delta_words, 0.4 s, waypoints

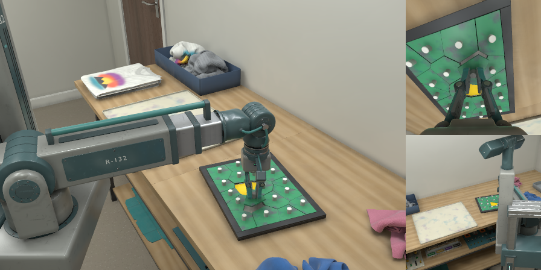R 119 684 860, 0 100 0, -100 0 -6, 12. Base. Camera 743, -2 50 87, 100 3 0

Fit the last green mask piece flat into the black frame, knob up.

R left 1 down 9 near 1 cw 1 close 12 B500500500
